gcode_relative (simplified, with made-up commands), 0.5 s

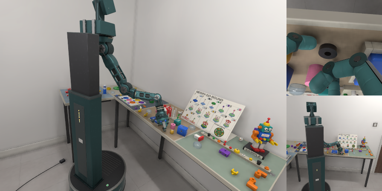R 204 -511 811, 26 -14 -96, 75 65 11, 45, tips 0 -37 144, -19 -11 99, -29 17 153. Base. Camera -745 -844 1391, 82 47 -32, 52 -85 9

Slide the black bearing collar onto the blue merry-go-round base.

G91 G1 X0.0 Y0.0 Z0.0 A0.0 B0.0 C0.0 S33.0
M100 (thumb) 0.0 11.5 -1.2
M100 (middle) 7.6 -4.1 0.1
